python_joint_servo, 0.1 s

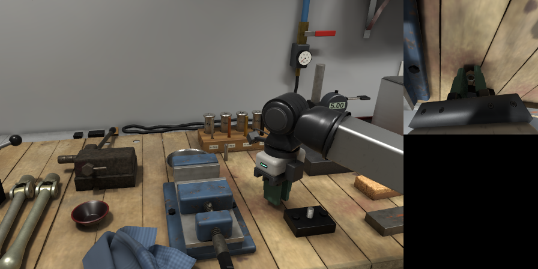R joints 6 100 164 166 0 -100 -167, 788 -98 26, 0 0 -100, -33 -95 0, 17. Camera 595 455 412, 53 -75 -40, -82 -57 0
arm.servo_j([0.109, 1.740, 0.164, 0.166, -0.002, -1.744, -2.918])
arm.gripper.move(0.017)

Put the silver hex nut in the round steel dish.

arm.servo_j([0.109, 1.766, 0.167, 0.169, -0.002, -1.771, -2.919])
arm.gripper.move(0.000)
